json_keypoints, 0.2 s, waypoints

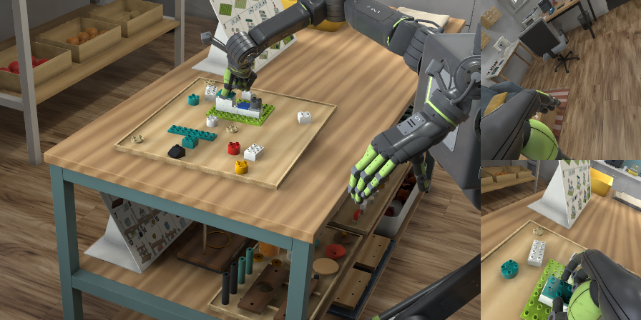R 459 -540 57, 27 -13 -96, -51 -86 -3, 16, tips 17 25 107, 18 67 108, 6 45 63, -10 43 56, -22 41 51. L 357 354 293, 0 0 -100, -100 0 0, 96, tips 15 12 123, 21 -106 124, 4 -106 125, -13 -107 122, -28 -104 102. Base. Camera 817 1325 912, -19 -85 -49, -98 19 4
{"right": {"points": [426.8, -525.4, 171.7, 468.2, -525.1, 57.7, 450.0, -555.8, 56.6], "thumb": [16.8, 25.1, 107.0], "index": [17.8, 67.0, 107.9], "middle": [6.4, 44.6, 62.7], "ring": [-10.0, 42.7, 56.0], "little": [-21.6, 41.3, 51.0]}, "left": {"points": [357.2, 354.5, 413.2, 299.2, 354.1, 293.2, 415.2, 354.4, 293.2], "thumb": [15.0, 12.0, 123.1], "index": [21.1, -105.6, 124.2], "middle": [4.0, -106.2, 125.3], "ring": [-12.6, -106.9, 121.5], "little": [-28.2, -104.4, 102.2]}, "base": [0.0, 0.0, 0.000]}

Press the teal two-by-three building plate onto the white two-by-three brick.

{"right": {"points": [427.2, -525.4, 168.6, 464.7, -531.5, 54.3, 454.2, -549.3, 53.6], "thumb": [17.0, 28.7, 105.3], "index": [18.6, 61.8, 106.5], "middle": [6.4, 44.7, 62.6], "ring": [-10.1, 42.9, 55.8], "little": [-20.9, 40.5, 51.6]}, "left": {"points": [357.1, 354.6, 413.2, 299.2, 354.3, 293.2, 415.2, 354.5, 293.2]}}
